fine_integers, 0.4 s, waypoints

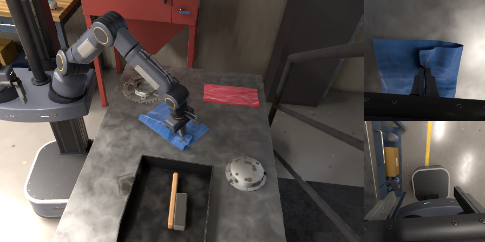R 373 59 245, 0 0 -100, 0 -100 0, 110. L 317 653 23, -13 15 -98, 66 -73 -20, 2. Camera 1137 570 903, -71 7 -70, 5 100 4
37267,5858,24464,31400,9,-30,11000,31672,65272,2281,-27594,-10581,1026,212

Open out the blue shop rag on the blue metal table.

37260,5845,24465,31400,11,-32,11000,31691,65297,2271,-27584,-10570,1020,2612
